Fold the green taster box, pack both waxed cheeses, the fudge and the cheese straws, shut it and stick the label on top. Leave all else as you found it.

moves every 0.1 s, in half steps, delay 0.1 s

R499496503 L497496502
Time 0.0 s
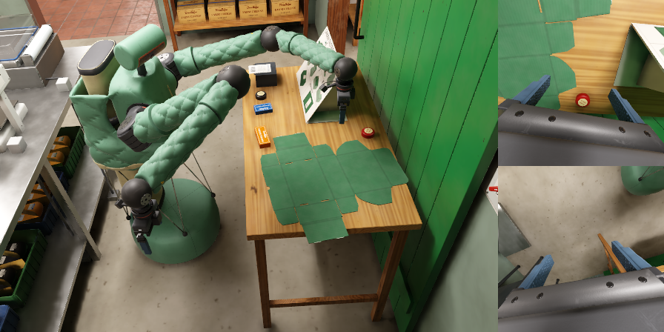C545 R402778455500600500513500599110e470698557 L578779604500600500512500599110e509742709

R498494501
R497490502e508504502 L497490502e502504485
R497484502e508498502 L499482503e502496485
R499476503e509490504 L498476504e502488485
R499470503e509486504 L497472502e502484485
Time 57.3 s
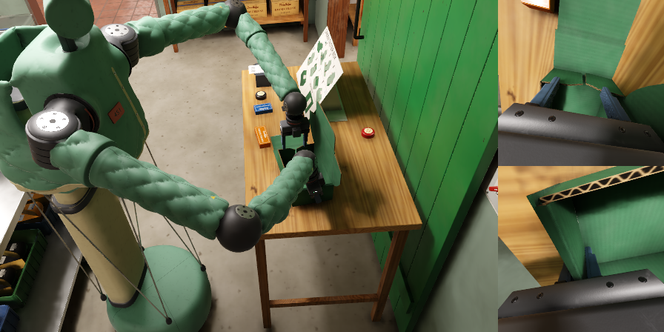C545 R545811515525597504482500598016e476709409 L527795574499600499599501515077e467694676

hold
hold
hold
hold
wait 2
R497502497500500500492
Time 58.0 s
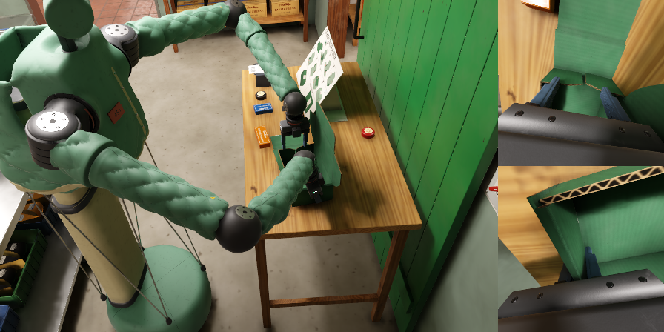C545 R545811516526597505482500598016e476709409 L527795574499600499599501515077e467694676

R497504497
hold
R499502497
R499506497
R499512497
R499518497
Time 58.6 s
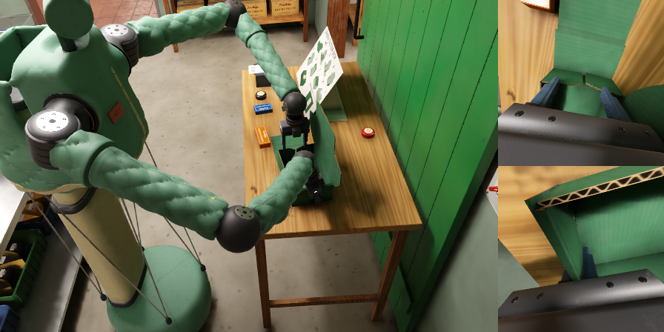C545 R544811516526597505482500598009e476710410 L527795574499600499599501515077e467694676

R499524497
R499530497
R499534497
R499538497
R500540496500500500500
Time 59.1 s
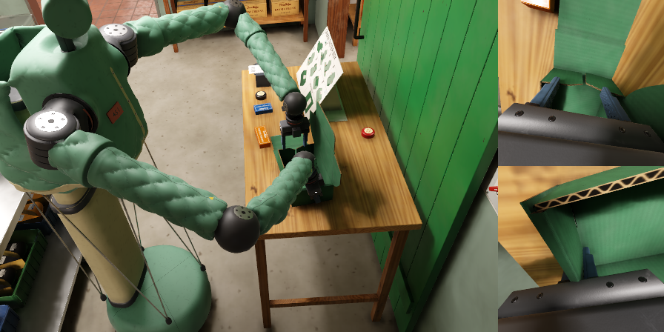C545 R544812516525597504482500598009e476711410 L527795574499600499599501515077e467694676

hold
hold
hold
R502542496
R502546496
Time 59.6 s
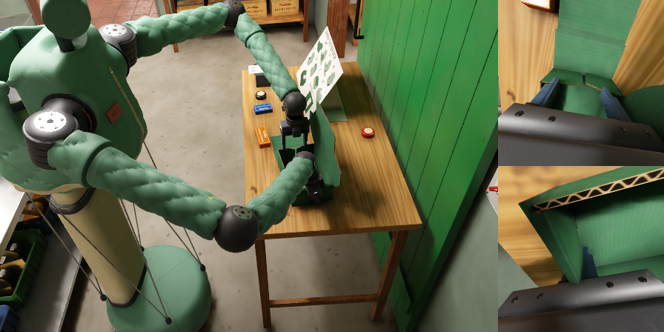C545 R544813516524597504482500598009e476711411 L527795574499600499599501515077e468694676

hold
R502546496
hold
hold
hold
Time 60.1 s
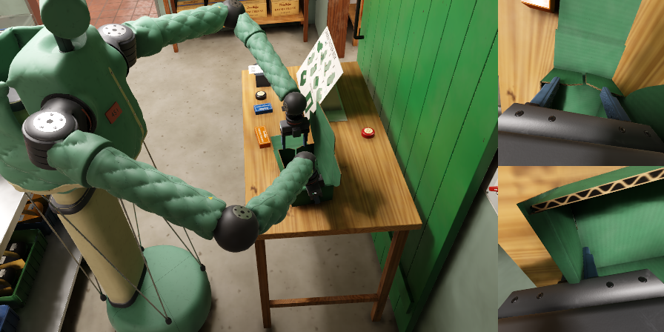C545 R544813516523597504482500598010e476712411 L527795574499600499599501515077e468694676

hold
R503548497
R503552497
hold
hold
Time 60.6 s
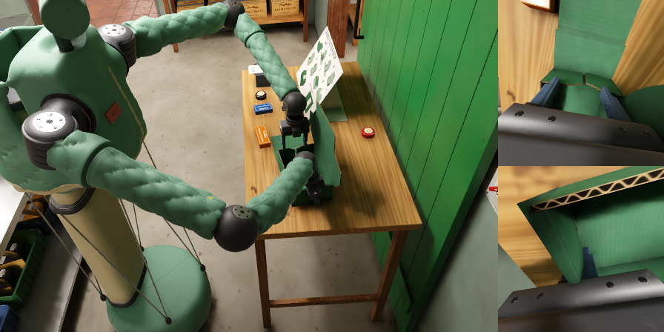C545 R544813516523597504482500598009e476712411 L527795574499600499599501515077e468694676

hold
R506534500502500494497e500514511 L496484500503500499489
R510518502e501508509 L496448500
R510508502 L498402499
R503500499 L496374500
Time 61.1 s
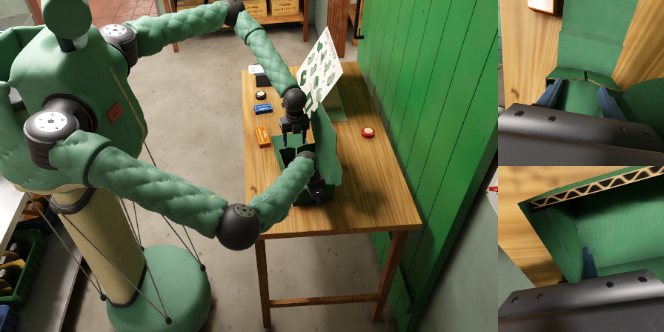C545 R545813516522597504482500598009e477711411 L527785575499600500599501516066e466690678

R497498497507500494500 L489366500498496499500e489450517
R497496497511500494500 L488364504494486504500e486450518
R497496497520500498500 L481382520481460514500
R497498497528500501500 L479406537469436522500
R500498496534500501500e469532464 L477434551461420527500
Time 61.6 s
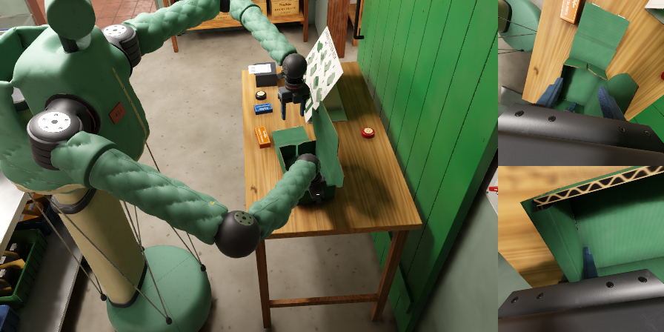C545 R545813516521596517482487598009e473713405 L524753580493599486590512542066e454679690

R500498496538500502500 L479458552460414529500
R500498494542500504500 L481470553457412530500
R498498495541500506500 L484476550457412530500
R500498496537500504500 L486476550457414530500
R500498494531500504500 L487482549460416529500
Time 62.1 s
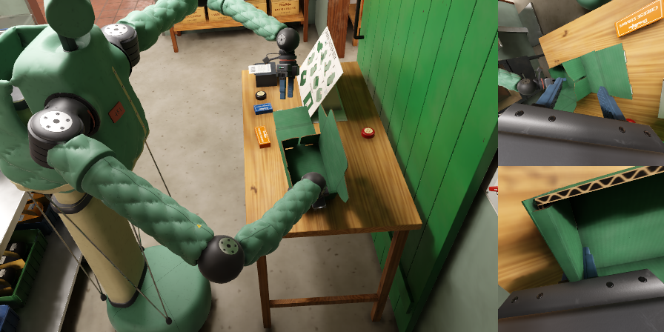C545 R545812515516586549484453587009e462723393 L519744594497582443527555579066e425680707

R500498494523502503500 L492508531467430523500
R500498496514502502500e490524503 L498534510474446517500
R498500499508500501500 L503540488485472509500e507506499
L504534474497492503500
L505530465
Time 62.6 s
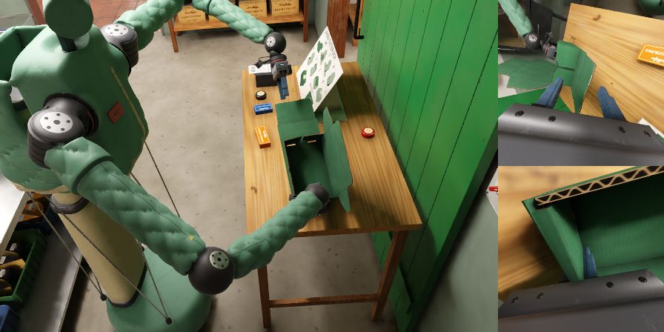C545 R546812514515579559486443581009e458728391 L519750596513570430487571569066e416680710

L503532467
L501524472
R500498500 L499516480
L498508488
hold
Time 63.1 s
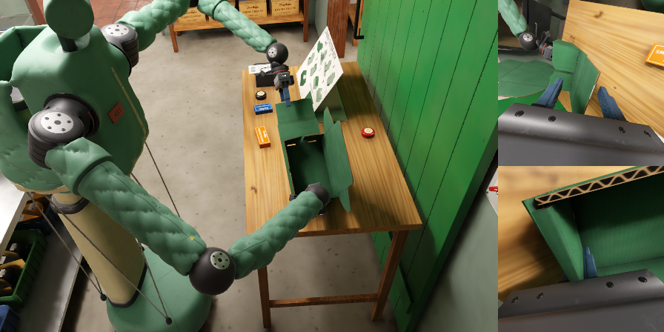C545 R546812514515579559486443581009e459727391 L520757590513571430487571570066e421683708

R497498501501500498500
hold
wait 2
L497498497
R496498500 L496498494
hold
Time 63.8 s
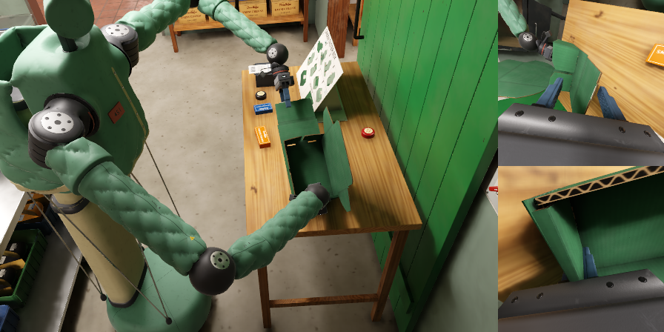C545 R546812514515579559485443581009e459727391 L520757589513571430487571570066e421683708

hold
hold
L496496498500500500460
L496496498500500500460
L499498497500500500460
L499498497501500498460
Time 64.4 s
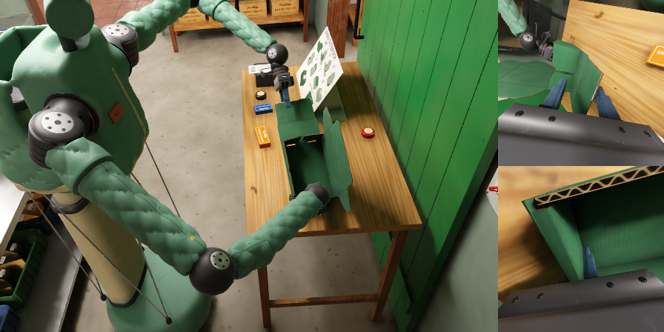C545 R546812515515579559485443581009e459727391 L520757589512571430487571570042e421683708

L497498497501500498468
L496496498
hold
hold
L498498499507498503500
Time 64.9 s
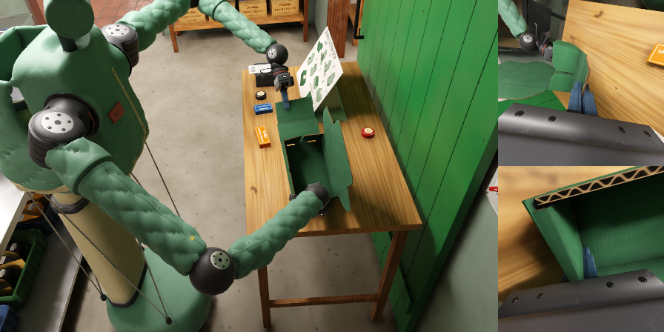C545 R546812515514579559485443581009e459727391 L520757589513571430489571570002e421683708

R498498499497500497500 L499500497526498506500
R498498499493500497500 L498506495546498510500
R498498499487500495500 L499518493563498515500
R498498499483502493500 L500532494571498516500e617490440
R500498500481500492500 L500546496573498517500e630492425
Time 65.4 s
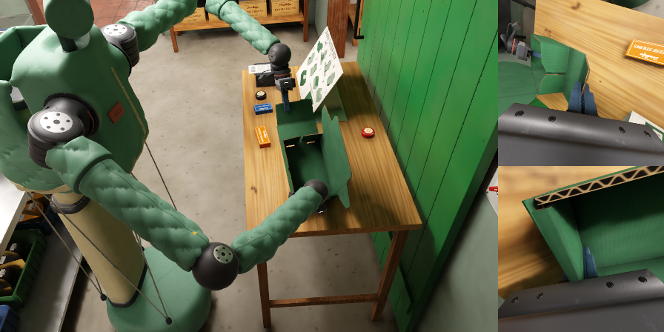C545 R545812515516585549485453587009e462723393 L520761589507594468484533593002e437680701

R499498502479500494500 L498556499563498515500e616500426
R498498504480500492500 L497562503547498511500e591512436
R495498507478500491500e529480535 L494558504529498508500e563518450
R495498507474498489500e529478540 L493546501509498504500
R495498507474498489500e529482544 L496534494497498501500
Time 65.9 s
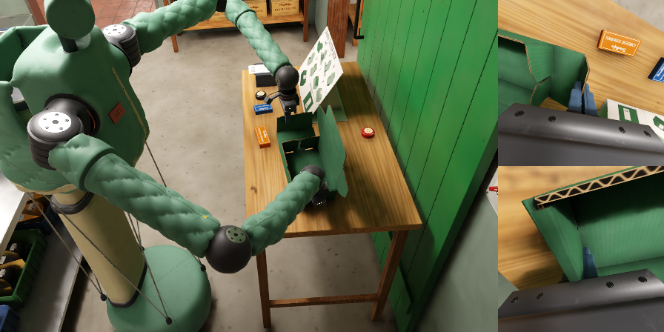C545 R546813515519595526483477596009e471714402 L520776590500600506482494598002e455681689

R495500507477500488500 L500524483
R496500505479500489500 L504516465504498502500
R497502503482498491500 L506506448511498505500
R497506503489498491500 L510500439517498505500
R497512501492498493500 L510498439519498506500
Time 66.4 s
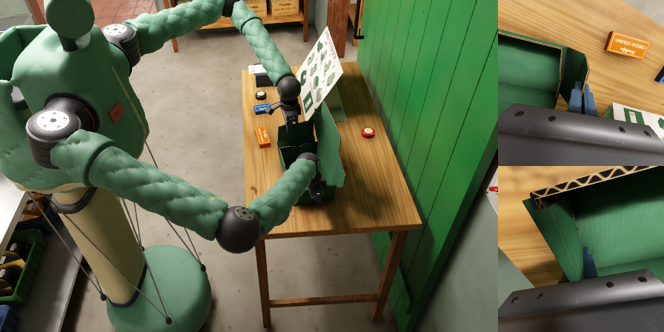C545 R545813516522597506483498599009e476710410 L522780580498599513482487598002e467684679

R497516503497498492500 L505496450516498504500e561502434
L500496474508498501500
R497516503
hold
hold
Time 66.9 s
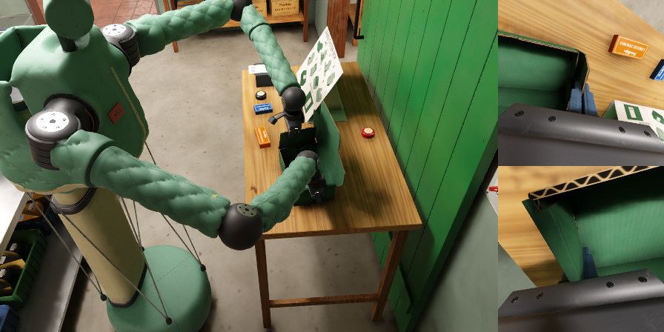C545 R545813516522597504482500598009e477709412 L523780575496598520482479596002e473684671

L502496496
R497516501 L502496496500500500540
R502518501 L506496500498500499540
R508520501 L511498509496500498540
R508522501 L506498517492500499540
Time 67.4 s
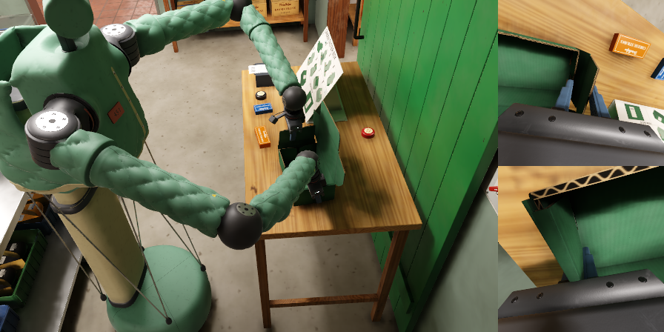C545 R546813516522597504482500598009e477710412 L524780575497598519483481597042e473684672

L498492521488500497533
L494474526482500497500
L492452529476500496500
L493438532474500496500
L493440534478500495500e443480550
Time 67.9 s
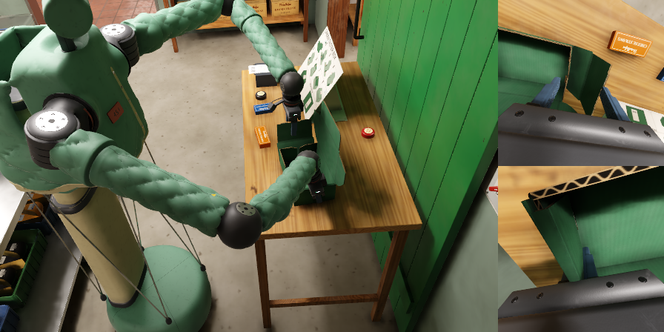C545 R546813516522597503482501598009e477710412 L523771583500600501483499598075e459682685

L499478556484500498500
L504520581487500499500
L500538600490500498500
L496532606488500497500
L493538592486500498500e435502538
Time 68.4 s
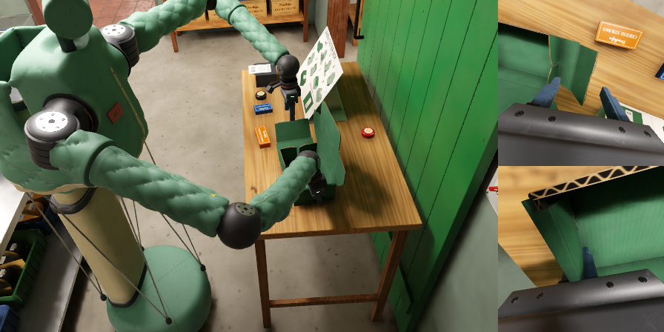C545 R546813516522597503482501598009e477710412 L523774605502599488483512598075e439682700

L492550577484500498500
L495564543484500496500
L499572519484500496500
L503546486488500497500
L505514461492500499500
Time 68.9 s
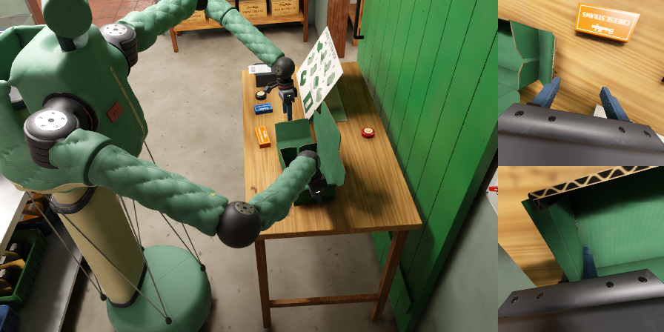C545 R546813516522597503482501598009e477710412 L523790616504596474484527595075e431686703

L509490437492500499500
L510482422490500498500e541506478
L512482417484500496500e542506476
L514488413480500496500
L514502413476498496500
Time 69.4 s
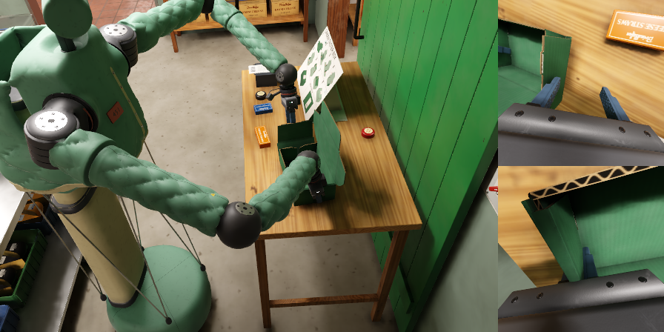C545 R546813516522597504482500598009e477710412 L526787596507592462484539591075e439688699

L514516413472500495500
L512524423476500495500
L511524431486500497500
L507520440e547520463
L507516445506500500500
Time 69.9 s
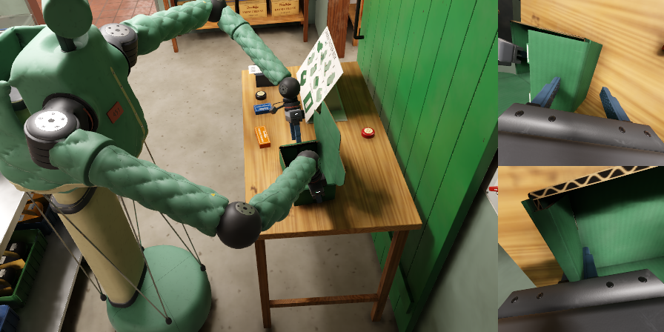C545 R546813516522597504482500598009e477710412 L530793576509584447485554583075e449695692

L511508457516500498500
L515504463525500493500
L515504474533498492500
L514506482540498492500
L514512493547496491500e565490442
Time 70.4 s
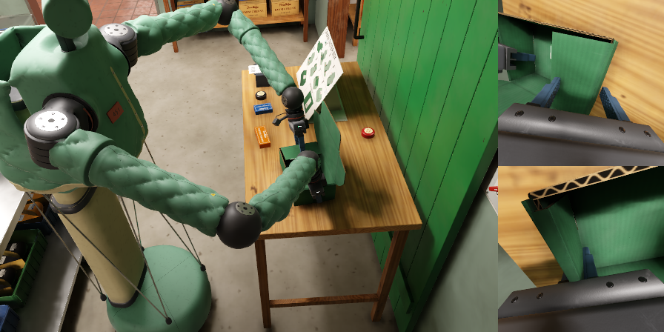C545 R546813516522597504482500598009e477710412 L534795568514594468487534593075e462693682

L514514502548494489500e564490439
L509508504533494492500
L503502503
hold
hold
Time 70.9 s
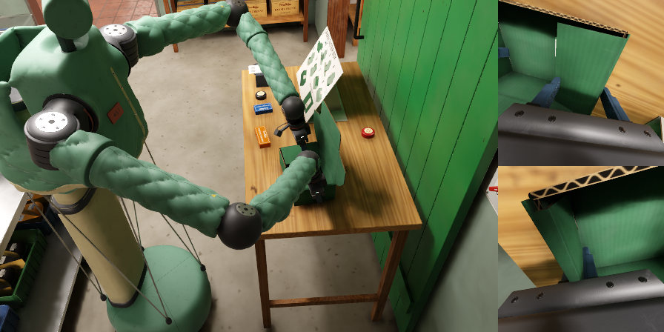C545 R546813516522597504482500598009e477710412 L536797568519598491485513598075e470692674

hold
hold
L506512507516498498460
L510526517526496493460
L508530523521498491460
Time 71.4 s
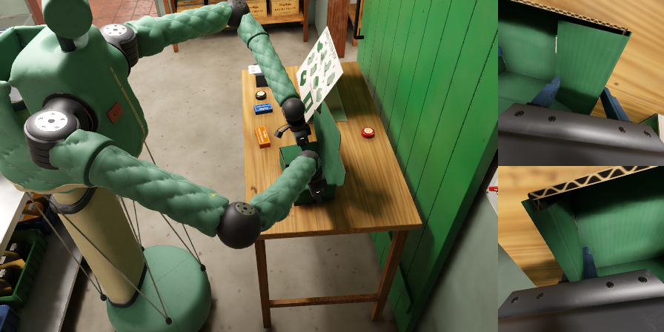C545 R546813516522597504482500598009e477710412 L537800570521598500483504599075e472692671

L502528527510498491500
L499528523502500494464
L496530516501500498500e502512494
L495528511
L497524507
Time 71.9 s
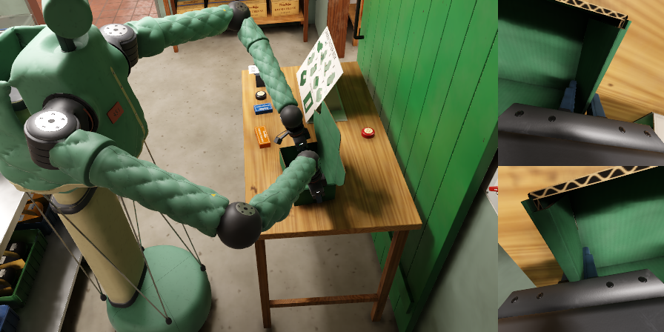C545 R546813516522597504482500598009e477710412 L537808575526597504483501599019e472695671

L498522506
L498514504
L497508503
hold
hold
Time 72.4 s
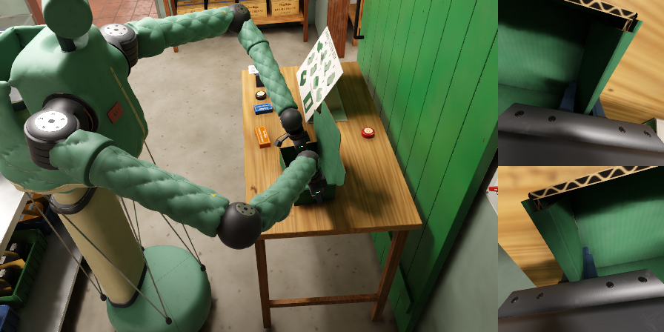C545 R546813516522597504482500598009e477710412 L537811576525597504483501599019e471697671

hold
hold
hold
R506522502502502494540 L497500501500500500490
R507520503502502494540
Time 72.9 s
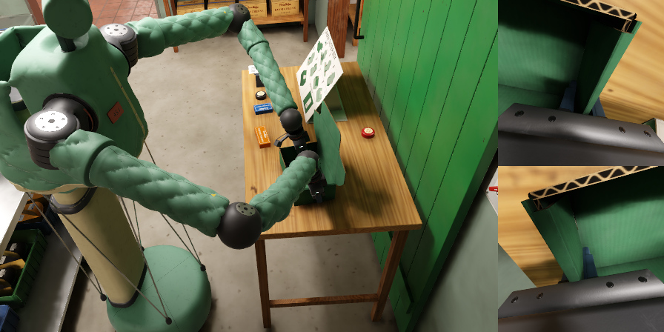C545 R546813516523597504483500598009e477710413 L537811576526597504483501599019e471697671

R506522502502500494540 L498500499
R504522502502500494540 L498500499
R501518498502502494530 L498504499
R501514498 L499510497
R501504498 L499516497502500501497
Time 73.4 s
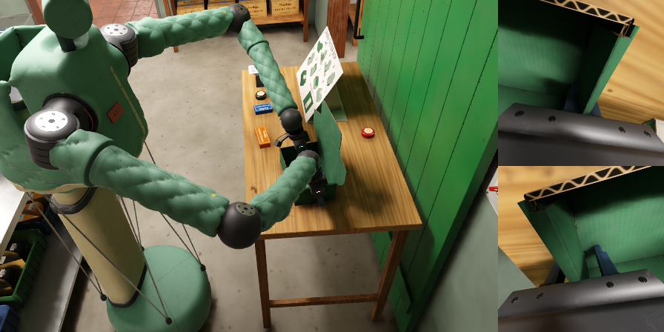C545 R547813517524597504483500599053e477710412 L537811576525597504482500598010e471697671

R500486500e506492507 L499522497500502500507
R500452500 L499530497
R500414500 L498536499
R498392499e506448485 L499538497
R498388495499500502500e506442485 L499538497
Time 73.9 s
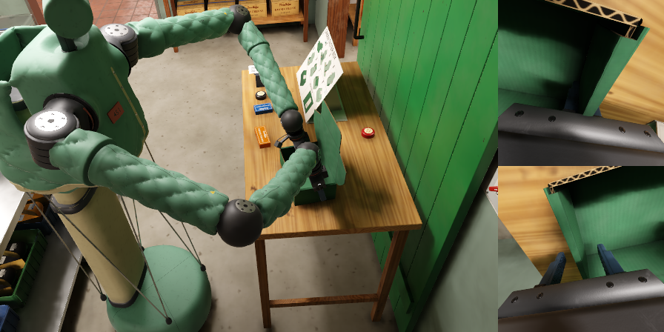C545 R547797517525597505483500599060e478701409 L537813576524597504482500598010e472698671

R499392471498500506500e500444474 L499538497
R499404439498500510500e488448454 Le509520484
R491422410497500523500e481454447
R481440399496500531500e476466447 L502536496500502494500
R479456409494500530500e480478459
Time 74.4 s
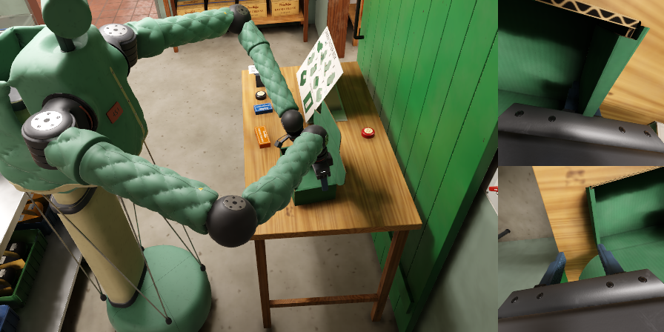C545 R545774500511599502483500599060e474686395 L537813576523597505483499598009e472697670

R482470432495500524500e486488475 L501536498
R491482464498500514500e494494489
R496494488
R498500499499500502500
hold
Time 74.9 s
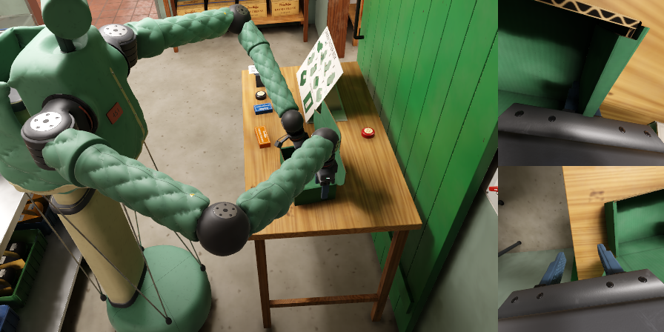C545 R543770491500600500483500599060e471684391 L537813576523597505483499598009e472697670

hold
L501526498500500494540
L501518498500500494540
L502514496500502494540
L501510498500500494540
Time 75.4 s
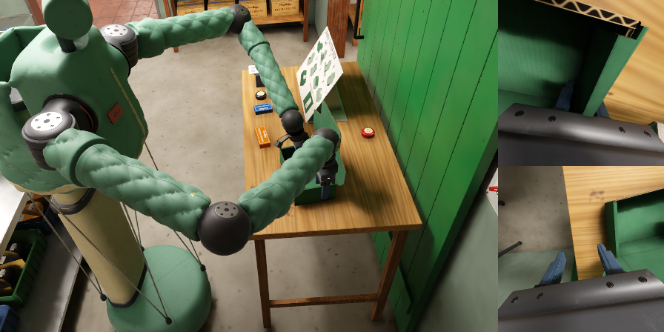C545 R543770491500600500483500599060e471684391 L537813576523597504483500599049e472697671

L501498498500500494524
L500482500502500494500
L500448500e504478500
L497410497e502460505
L495388496e497452512
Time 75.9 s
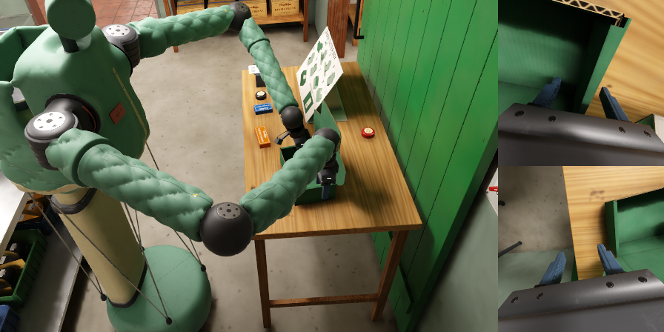C545 R543770491499600500483500599060e471684390 L538806576525597504483500599073e471695672

L492392503e491460516
L488424525e483472521
L479468552499500502500
L468496584
L459504606500500504500
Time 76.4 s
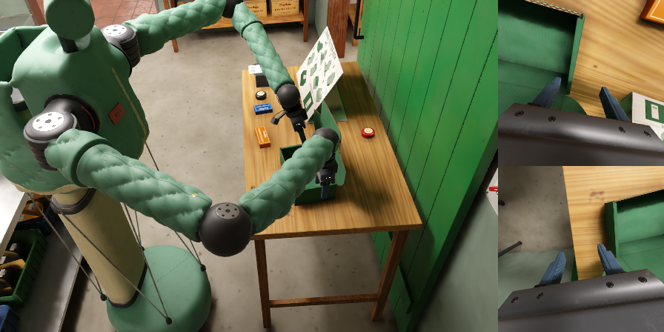C545 R543770491500600500483500599060e471683391 L533787587525597504483500599073e459684685

L453508615500500504500e424492560
L450508618e418490557
L451508616500500504500e415496554
L454510613e418494548
L455510616500498504500e418496542
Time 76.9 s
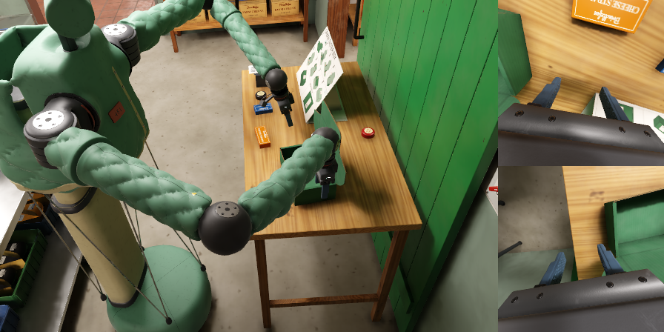C545 R543770491500600500483500599060e471683390 L521790618521598504484500599073e433682703

L454510617e418494538
L453510615498500504500
L453508615498500504500
L452508617500500504500
L454508613
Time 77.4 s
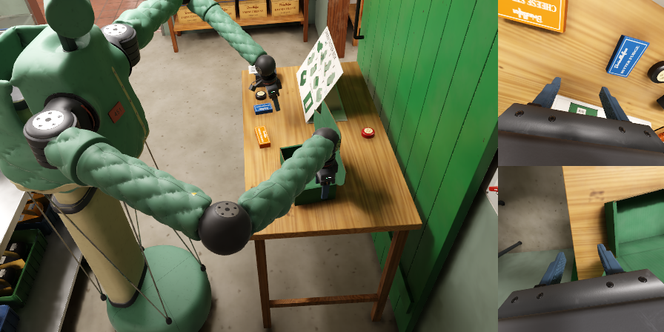C545 R543770491500600500483500599060e471683390 L510793648518598503483501599073e411680712

L455510616501500503500
L454510617500500504500
L455510616500500504500
L455514611
L463518591499500502500
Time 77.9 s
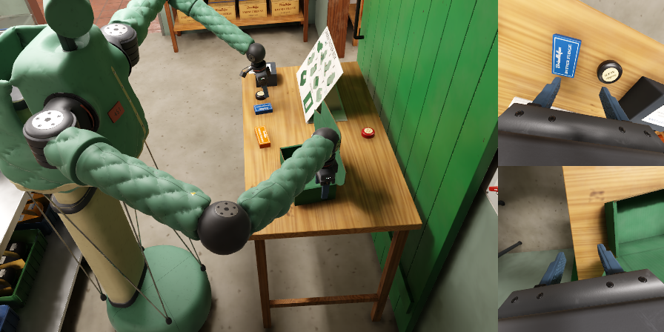C545 R543770491500600500483500599060e471684390 L497797683515599502483500599073e385677717

L472518564e488506497
L485510533
hold
L497496497502500501500
hold
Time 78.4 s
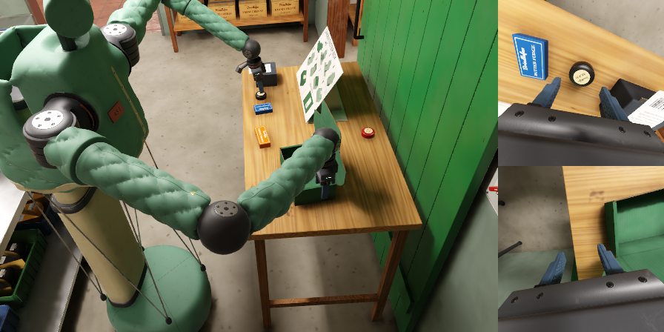C545 R543770491500600500483500599060e471684390 L493800692514599502483501599073e381677717

L498502499
L498532499
L496562498
L499562497
L498546499
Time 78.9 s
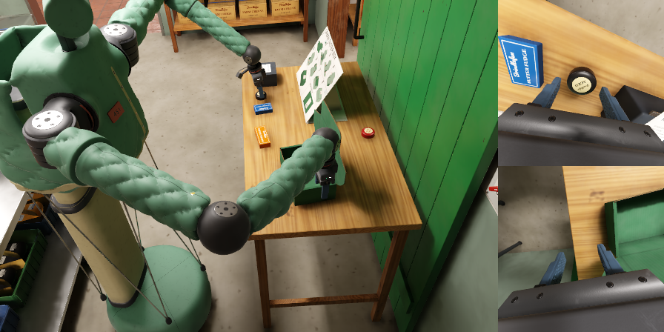C545 R543770491500600500483500599060e471684390 L493810692514599502483500599073e388678717

L499522497
hold
L494494498
hold
hold
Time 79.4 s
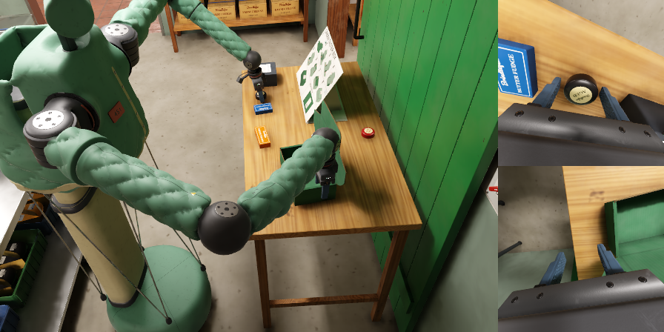C545 R543770491500600500483500599060e471684390 L493814692514599502483500599073e390679717

hold
L501498498
L501496498
hold
hold
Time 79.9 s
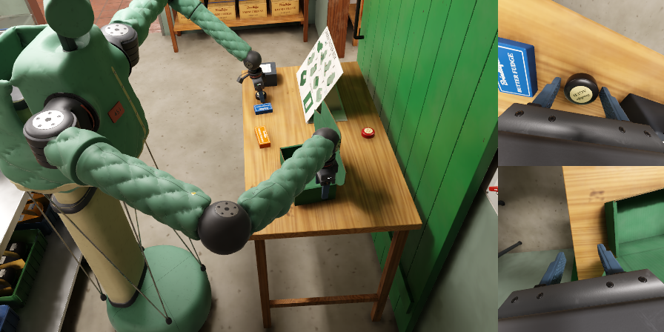C545 R543770491500600500483500599060e471684390 L494814692514599502483500599073e390679716

hold
L498496499500500500482
hold
hold
hold
